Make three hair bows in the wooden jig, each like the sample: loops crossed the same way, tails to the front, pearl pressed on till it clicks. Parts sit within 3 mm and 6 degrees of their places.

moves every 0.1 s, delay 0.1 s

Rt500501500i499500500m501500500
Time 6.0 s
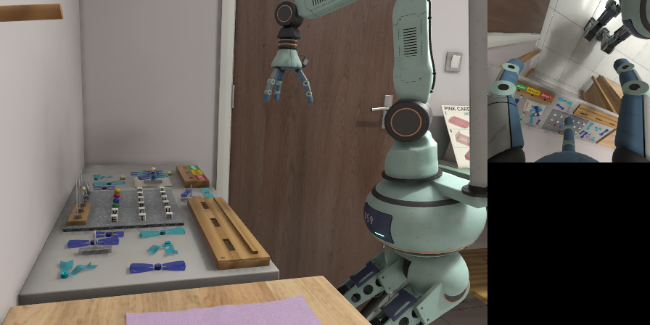C511 R533510572501600500524500403142t500418647i571541647m429541647e606427530

R498502498t500512500i490494500m510494500
R495504495
R491507492t500511499i491495499m509495499
R487509489500501500500t500507499i491495499m509495499
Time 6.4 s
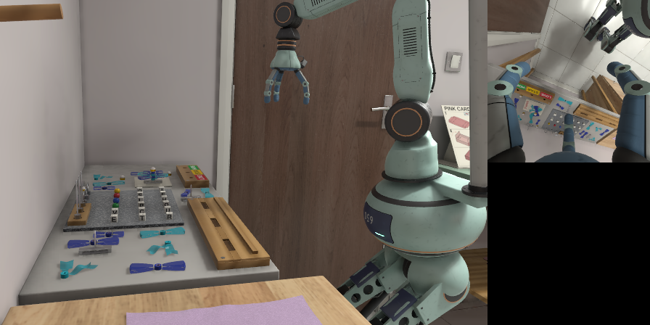C511 R531511571501600500524500403126t500429647i561535647m439535647e605427530

R486511488t500506500i490495500m510495500
R486511487500501500500t500505500i490494500m510494500
R486511487500502500500t500506500i489494500m511494500
R485511487t500507500i490494500m510494500
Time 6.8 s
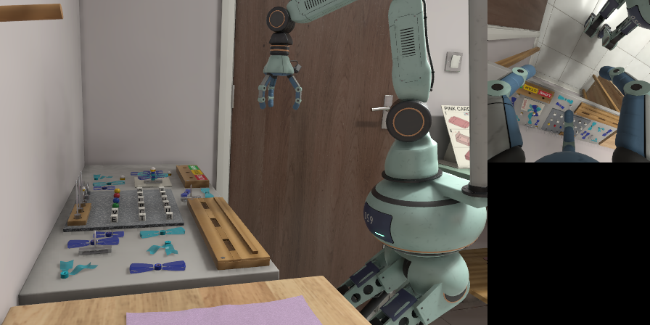C511 R525516565501600500522500402104t500437647i551529647m449529647e602427532

R486510488499501501500t500508500i490494500m510494500
R486510488499502501500t500508500i490494500m510494500
R486510487t500508500i490494500m510494500
R486511487500502500500t500509500i490494500m510494500
